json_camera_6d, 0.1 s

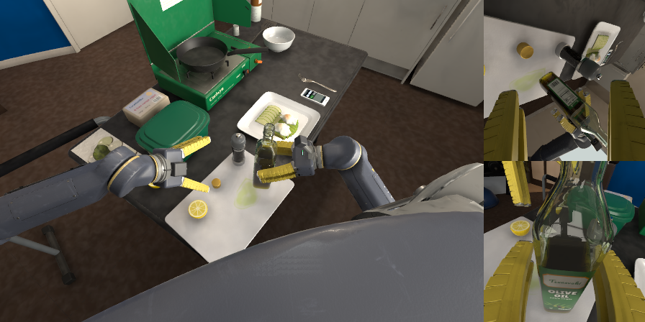R 59 3 714, -93 8 35, 13 -83 54, 82. L -106 8 669, 59 -6 81, 4 -99 -10, 109. Camera 732, 0 -55 -84
{"right": {"position": [0.059, 0.003, 0.714], "rotation": [-0.339, -0.548, -0.765, 0.130, -0.832, 0.539], "gripper": 0.082}, "left": {"position": [-0.106, 0.008, 0.669], "rotation": [-0.810, -0.089, 0.580, 0.039, -0.994, -0.098], "gripper": 0.109}}

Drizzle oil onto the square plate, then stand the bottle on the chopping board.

{"right": {"position": [0.060, 0.003, 0.714], "rotation": [-0.341, -0.548, -0.764, 0.130, -0.832, 0.539], "gripper": 0.088}, "left": {"position": [-0.106, 0.008, 0.669], "rotation": [-0.810, -0.089, 0.580, 0.039, -0.994, -0.098], "gripper": 0.109}}
